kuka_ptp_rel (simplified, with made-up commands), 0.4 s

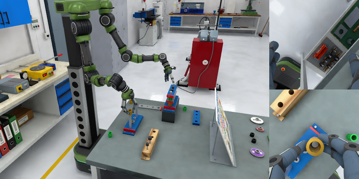R joints 32 6 104 34 -83 97, 531 -449 1021, 23 -27 -94, -69 -72 4, 19, tips 0 -19 145, 12 16 146, -12 20 147. L joints 7 22 73 42 -65 108, 692 224 980, 24 -3 -97, 58 -80 17, 126, tips 0 75 145, 12 -74 147, -12 -74 147. Torso joints 783. Base. Camera 943 -1574 1760, -29 85 -43, 95 31 -1

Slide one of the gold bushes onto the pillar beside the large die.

R: PTP_REL {A1 0.05, A2 -1.16, A3 -9.14, A4 1.26, A5 8.47, A6 -5.99}
R: GRIP(4.4)
L: PTP_REL {A1 0.00, A2 0.02, A3 -0.05, A4 0.01, A5 0.02, A6 -0.02}
